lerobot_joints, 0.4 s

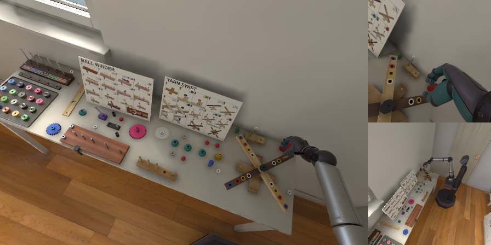R joints 23 25 27 82 -4 36 -11, 654 18 222, 5 2 -100, 98 21 5, 24, tips 15 27 124, 23 66 125, 6 66 125, -10 41 66, -21 39 59. Torso joints 516. Base. Camera 120 439 1058, 50 9 -86, 33 -94 10
{"j1.pos": 22.7, "j2.pos": 25.0, "j3.pos": 27.5, "j4.pos": 81.9, "j5.pos": -3.7, "j6.pos": 36.3, "j7.pos": -11.4, "grip.pos": 25, "thumb_x.pos": 15.5, "thumb_y.pos": 27.0, "thumb_z.pos": 123.8, "index_x.pos": 23.4, "index_y.pos": 66.5, "index_z.pos": 125.3, "middle_x.pos": 6.2, "middle_y.pos": 66.4, "middle_z.pos": 125.1, "ring_x.pos": -9.7, "ring_y.pos": 40.5, "ring_z.pos": 65.6, "little_x.pos": -20.9, "little_y.pos": 39.0, "little_z.pos": 59.4, "t1.pos": 516.0, "forward.pos": 0.0, "left.pos": 0.0, "turn_left.pos": 0.0}

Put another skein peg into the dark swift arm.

{"j1.pos": 9.5, "j2.pos": 18.7, "j3.pos": 25.3, "j4.pos": 91.3, "j5.pos": -9.3, "j6.pos": 32.2, "j7.pos": 2.0, "grip.pos": 26, "thumb_x.pos": 15.4, "thumb_y.pos": 27.0, "thumb_z.pos": 123.8, "index_x.pos": 23.5, "index_y.pos": 66.4, "index_z.pos": 125.3, "middle_x.pos": 6.2, "middle_y.pos": 67.1, "middle_z.pos": 125.0, "ring_x.pos": -9.8, "ring_y.pos": 40.5, "ring_z.pos": 65.5, "little_x.pos": -21.4, "little_y.pos": 39.1, "little_z.pos": 58.5, "t1.pos": 516.0, "forward.pos": -0.1, "left.pos": -0.1, "turn_left.pos": 0.0}
